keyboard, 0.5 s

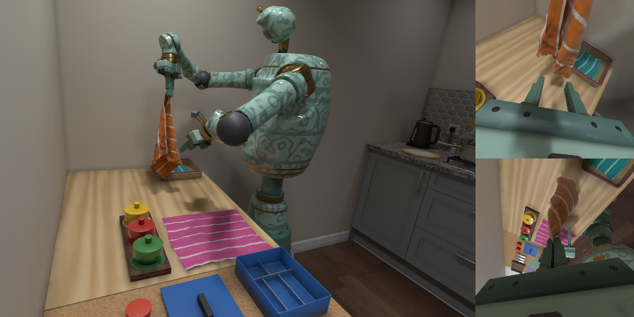R -269 102 1193, 11 95 -31, 44 23 87, 2. L -177 307 1124, -63 64 43, 56 0 83, 41. Base. Camera 537, 3 28 96, 99 -10 0

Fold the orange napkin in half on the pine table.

R> a1 f1 q1 x2 L> d1 r1 s1
